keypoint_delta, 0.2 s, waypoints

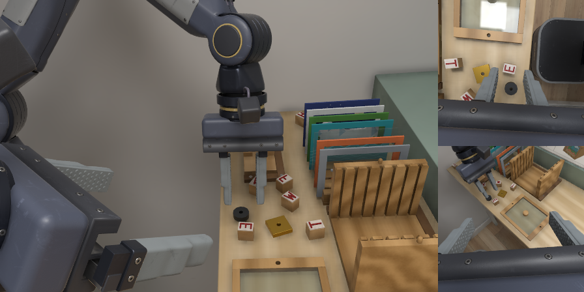R -79 219 234, 51 62 59, 74 4 -68, 110. L 5 407 455, -4 94 -33, -100 -3 3, 36. Camera 488, -4 57 82, 100 8 0

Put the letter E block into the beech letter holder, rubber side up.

R499500500500500499500500500 L501521496499503511498500498
